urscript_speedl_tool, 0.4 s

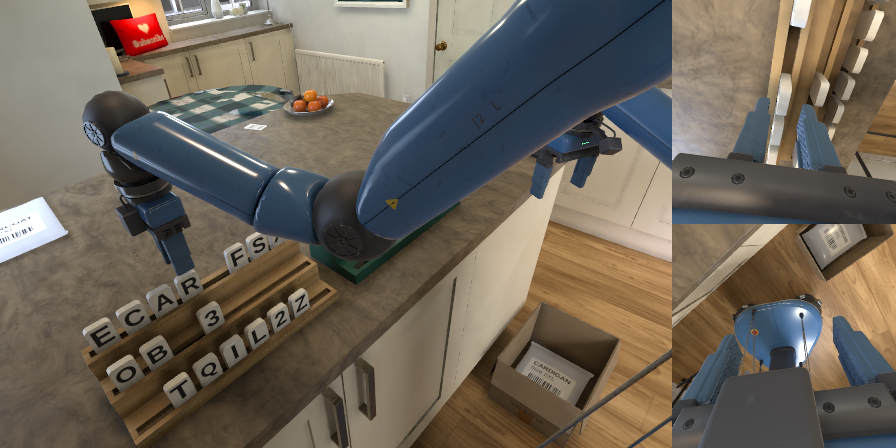R 432 433 701, -3 100 4, 95 1 31, 94. L -281 370 458, 0 100 0, 69 0 -72, 30. Base. Camera 549, -5 57 82, 100 8 0

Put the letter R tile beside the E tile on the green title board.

speedl(in_tool([0.000, 0.000, 0.000, 0.00, 0.00, 0.00]), a=5) # right
rq_move(0) # right
speedl(in_tool([0.001, -0.001, 0.077, 0.00, 0.00, 0.00]), a=5) # left
rq_move(174) # left
set_base([0.000, 0.000, 0.000])
